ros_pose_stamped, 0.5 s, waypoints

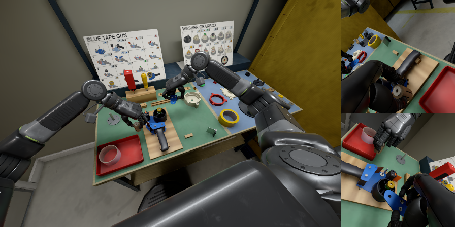R 462 -209 156, 0 1 -100, 32 95 1, 18, tips 17 23 106, 17 69 108, 6 45 64, -10 42 58, -22 41 52. L 399 3 126, 1 0 -100, 39 92 0, 23, tips 15 -27 124, 24 -64 125, 6 -66 125, -10 -43 56, -22 -42 51. Base. Head -22 51. Camera 67 -30 579, 58 -24 -78, -38 -93 0
right_pose: {position: {x: 0.4624, y: -0.2090, z: 0.1560}, orientation: {x: 0.161, y: 0.987, z: 0.004, w: 0.001}}
right_gripper: {position: 0.0183}
right_thumb: {thumb_x: 0.0172, thumb_y: 0.0234, thumb_z: 0.1062}
right_index: {index_x: 0.0173, index_y: 0.0688, index_z: 0.1080}
right_middle: {middle_x: 0.0062, middle_y: 0.0446, middle_z: 0.0644}
right_ring: {ring_x: -0.0096, ring_y: 0.0418, ring_z: 0.0580}
right_little: {little_x: -0.0217, little_y: 0.0413, little_z: 0.0521}
left_pose: {position: {x: 0.3994, y: 0.0027, z: 0.1256}, orientation: {x: 0.198, y: 0.980, z: 0.001, w: 0.003}}
left_gripper: {position: 0.0227}
left_thumb: {thumb_x: 0.0152, thumb_y: -0.0272, thumb_z: 0.1242}
left_index: {index_x: 0.0236, index_y: -0.0638, index_z: 0.1254}
left_middle: {middle_x: 0.0064, middle_y: -0.0660, middle_z: 0.1250}
left_ring: {ring_x: -0.0103, ring_y: -0.0426, ring_z: 0.0556}
left_little: {little_x: -0.0221, little_y: -0.0417, little_z: 0.0508}
base: {forward: 0.0000, left: 0.0000, turn_left: 0.000}
head: {pan: -0.388, tilt: 0.885}

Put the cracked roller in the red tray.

right_pose: {position: {x: 0.4622, y: -0.2089, z: 0.1563}, orientation: {x: 0.161, y: 0.987, z: 0.004, w: 0.002}}
right_gripper: {position: 0.0150}
right_thumb: {thumb_x: 0.0176, thumb_y: 0.0249, thumb_z: 0.1053}
right_index: {index_x: 0.0180, index_y: 0.0642, index_z: 0.1065}
right_middle: {middle_x: 0.0062, middle_y: 0.0447, middle_z: 0.0644}
right_ring: {ring_x: -0.0098, ring_y: 0.0412, ring_z: 0.0587}
right_little: {little_x: -0.0214, little_y: 0.0413, little_z: 0.0520}
left_pose: {position: {x: 0.3246, y: 0.0631, z: 0.1052}, orientation: {x: 0.165, y: 0.986, z: 0.000, w: 0.001}}
left_gripper: {position: 0.0074}
left_thumb: {thumb_x: 0.0162, thumb_y: -0.0422, thumb_z: 0.1202}
left_index: {index_x: 0.0226, index_y: -0.0560, index_z: 0.1235}
left_middle: {middle_x: 0.0064, middle_y: -0.0590, middle_z: 0.1228}
left_ring: {ring_x: -0.0106, ring_y: -0.0423, ring_z: 0.0559}
left_little: {little_x: -0.0218, little_y: -0.0416, little_z: 0.0505}
base: {forward: 0.0000, left: 0.0001, turn_left: 0.000}
